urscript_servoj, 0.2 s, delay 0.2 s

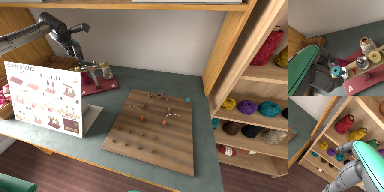R joints 49 91 7 118 98 -101 29, 352 -371 435, 0 1 -100, 100 0 0, 96, tips 15 -12 123, 21 106 124, 4 106 125, -13 107 122, -28 104 102. L joints 100 64 -89 75 65 -68 47, 618 477 219, 1 -1 -100, -85 -52 0, 17, tips 14 -26 124, 17 -71 125, 7 -45 70, -10 -42 63, -22 -41 56. Torso joints 270. Base. Head 12 39. Camera 126 18 508, 70 17 -70, 21 -98 -2
servoj([0.8594, 1.5894, 0.1208, 2.0522, 1.7020, -1.7713, 0.4995]) # right
rq_move(0) # right
set_thumb([0.015, -0.012, 0.123]) # right
set_index([0.021, 0.106, 0.124]) # right
set_middle([0.004, 0.106, 0.125]) # right
set_ring([-0.013, 0.107, 0.122]) # right
set_little([-0.028, 0.104, 0.102]) # right
servoj([1.7406, 1.1123, -1.5453, 1.3034, 1.1298, -1.1877, 0.8161]) # left
rq_move(209) # left
set_thumb([0.014, -0.026, 0.124]) # left
set_index([0.017, -0.071, 0.125]) # left
set_middle([0.007, -0.045, 0.070]) # left
set_ring([-0.010, -0.042, 0.063]) # left
set_little([-0.022, -0.041, 0.056]) # left
set_torso([0.270])
set_base([0.000, 0.000, 0.0000])
set_head([0.2141, 0.6754])

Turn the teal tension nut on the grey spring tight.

servoj([0.8589, 1.5904, 0.1207, 2.0523, 1.7026, -1.7704, 0.4995]) # right
rq_move(255) # left
set_thumb([0.013, -0.043, 0.121]) # left
set_index([0.017, -0.054, 0.122]) # left
set_little([-0.021, -0.041, 0.055]) # left
set_head([0.2167, 0.6750])
